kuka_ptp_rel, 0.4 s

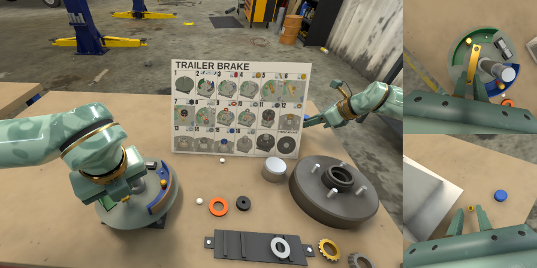R joints 88 67 -90 61 -73 54 -64, 628 -510 870, 55 30 -78, 49 -87 1, 29. L joints 101 31 -91 124 -141 116 77, 431 106 929, 20 8 -98, 40 -92 1, 16. Torso joints 258. Base. Head -12 42. Camera 182 -18 1299, 73 -15 -67, -21 -98 0

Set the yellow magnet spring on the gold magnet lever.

R: PTP_REL {A1 -1.44, A2 -2.24, A3 0.43, A4 -2.53, A5 0.97, A6 -0.89, A7 -0.85}
L: PTP_REL {A1 -3.49, A2 0.11, A3 -1.83, A4 -0.49, A5 -2.87, A6 -2.54, A7 1.75}
L: GRIP(9.5)
